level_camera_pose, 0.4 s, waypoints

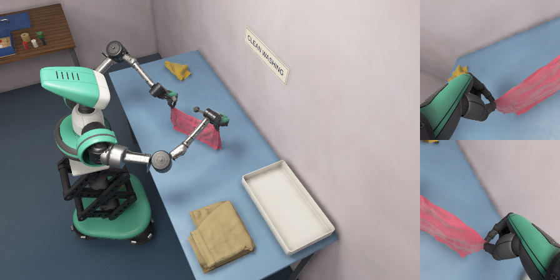R 74 1334 1180, 0 100 -2, 53 2 85, 0, tips 15 40 124, 18 53 125, 7 45 63, -10 43 55, -22 42 50. L -190 1335 1347, -1 100 -1, -53 -1 -85, 0, tips 15 -41 123, 16 -54 124, 6 -45 63, -10 -43 56, -22 -42 51. Base. Camera 2320, 2 77 63, 100 -2 0
R518833545500600498553502585000t500500500i500500500m500500500r500500500l500500500 L453834587499600499447499415000t500500500i500500500m500500500r500500500l500500500 B500500500

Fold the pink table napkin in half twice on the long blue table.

R511831535493599490556513582000t504527487i503475487r500501500l500499501 L447831580493599490444488418000t504470484i507529483
